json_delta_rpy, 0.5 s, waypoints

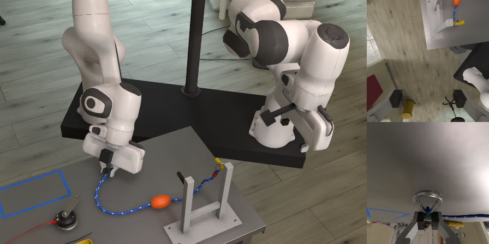R 525 -197 29, 44 -18 -88, 33 94 -3, 11. L 628 311 384, 2 -7 -100, -89 -45 2, 80. Camera 1497 105 1170, -74 -6 -67, -13 99 6

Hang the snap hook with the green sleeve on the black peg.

{"right": {"position": {"x": 2.7, "y": 25.1, "z": 54.5}, "rotation": {"roll": -13.9, "pitch": 8.1, "yaw": 39.7}, "grip": 0.00}, "left": {"position": {"x": 0.1, "y": 0.0, "z": 0.1}}}
